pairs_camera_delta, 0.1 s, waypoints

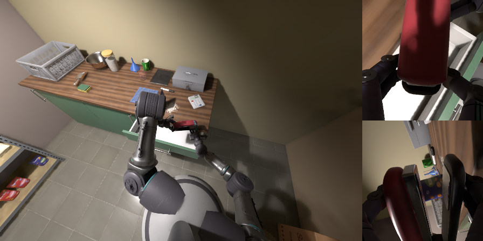R 72 30 746, -21 -78 59, -20 62 76, 58, tips 0 -35 96, 8 34 97, -8 34 97. L -35 36 721, 65 28 71, 23 81 -53, 23, tips 0 17 95, 8 -17 97, -8 -17 96. Camera 1505, 0 -55 -84

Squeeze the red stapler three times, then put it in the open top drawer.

R: position x=+0 y=+0 z=+0 grip=+5 thumb thumb_x=+0 thumb_y=-2 thumb_z=+0 index index_x=+0 index_y=+3 index_z=+0 middle middle_x=+0 middle_y=+3 middle_z=+0 | L: position x=+0 y=-1 z=+0 rotation rx=+0.0 ry=-0.3 rz=-0.3 grip=-15 thumb thumb_x=+0 thumb_y=-32 thumb_z=-20 index index_x=+0 index_y=+31 index_z=-21 middle middle_x=+0 middle_y=+28 middle_z=-13
